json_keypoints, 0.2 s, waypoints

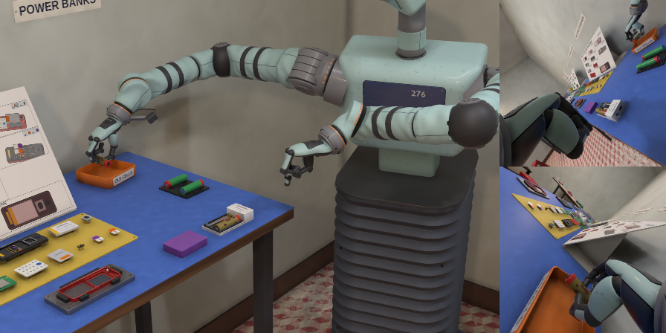R 350 -693 866, 16 -7 -98, 92 -36 18, 5, tips 15 27 90, 15 53 91, 5 38 53. L 384 -193 908, 30 -29 -91, -66 62 -42, 0, tips 18 -37 67, 15 -38 104, 5 -36 62. Base. Camera 1739 283 1529, -86 -36 -38, -38 92 -1
{"right": {"points": [330.2, -684.6, 984.4, 337.9, -688.2, 864.0, 361.2, -697.4, 868.5], "thumb": [14.9, 27.4, 89.9], "index": [14.7, 53.1, 91.3], "middle": [5.3, 37.5, 53.3]}, "left": {"points": [347.5, -158.1, 1016.4, 377.3, -186.8, 903.3, 390.5, -199.2, 911.8], "thumb": [18.0, -36.9, 67.5], "index": [15.0, -37.6, 103.7], "middle": [5.2, -36.2, 62.4]}, "base": [0.0, 0.0, 0.000]}

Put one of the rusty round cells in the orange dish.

{"right": {"points": [328.9, -691.1, 965.0, 339.3, -695.4, 845.1, 357.6, -702.6, 848.6], "thumb": [15.6, 33.5, 87.3], "index": [15.8, 46.8, 88.6], "middle": [5.3, 37.0, 53.9]}, "left": {"points": [347.5, -158.3, 1016.4, 377.3, -187.0, 903.3, 390.5, -199.4, 911.7], "thumb": [18.0, -37.4, 67.6], "index": [15.1, -38.3, 104.3], "middle": [5.2, -36.3, 62.4]}}
